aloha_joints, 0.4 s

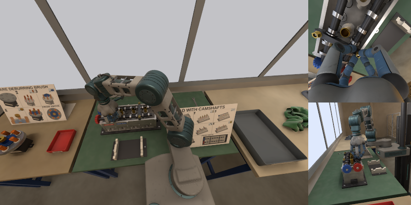R joints -2 -61 24 88 0 69 -102, 409 378 175, -1 -1 -100, -97 25 1, 21, tips 0 -25 159, 9 0 152, 0 15 155, -20 0 157. Torso joints 575. Base. Head -6 49. Camera 17 154 744, 66 -7 -75, -10 -99 0
[-0.039, -1.071, 0.426, 1.529, -0.006, 1.203, -1.777, 0.13, 0.000, -0.025, 0.159, 0.009, 0.000, 0.152, 0.000, 0.015, 0.155, -0.020, 0.000, 0.157, 0.575, 0.000, 0.000, 0.000, -0.101, 0.850]

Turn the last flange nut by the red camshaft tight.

[-0.003, -1.117, 0.449, 1.494, -0.009, 1.200, -2.681, 0.07, 0.000, -0.016, 0.158, 0.013, 0.000, 0.158, 0.000, 0.014, 0.157, -0.022, 0.000, 0.158, 0.574, 0.000, 0.000, -0.001, -0.104, 0.850]
